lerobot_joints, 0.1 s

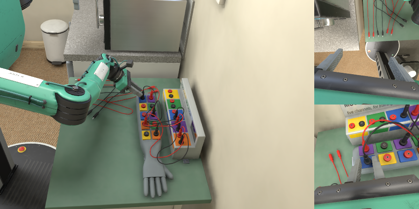R joints 78 0 -105 90 27 -74 95, 611 164 104, 72 16 -67, 22 -98 0, 25. L joints 117 77 -80 137 -57 109 -114, 321 329 411, 0 0 -100, 0 -100 0, 110. Torso joints 676. Camera 731 -821 931, -2 74 -67, 99 12 10
{"right_j1.pos": 77.6, "right_j2.pos": -0.4, "right_j3.pos": -105.2, "right_j4.pos": 89.9, "right_j5.pos": 27.2, "right_j6.pos": -73.5, "right_j7.pos": 95.3, "right_grip.pos": 23, "left_j1.pos": 117.4, "left_j2.pos": 77.4, "left_j3.pos": -79.6, "left_j4.pos": 137.5, "left_j5.pos": -57.2, "left_j6.pos": 109.4, "left_j7.pos": -113.6, "left_grip.pos": 100, "t1.pos": 675.9}

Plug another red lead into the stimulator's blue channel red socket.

{"right_j1.pos": 80.4, "right_j2.pos": -0.2, "right_j3.pos": -101.8, "right_j4.pos": 92.7, "right_j5.pos": 37.0, "right_j6.pos": -77.5, "right_j7.pos": 92.8, "right_grip.pos": 23, "left_j1.pos": 117.4, "left_j2.pos": 77.4, "left_j3.pos": -79.5, "left_j4.pos": 137.4, "left_j5.pos": -57.2, "left_j6.pos": 109.5, "left_j7.pos": -113.6, "left_grip.pos": 100, "t1.pos": 675.3}
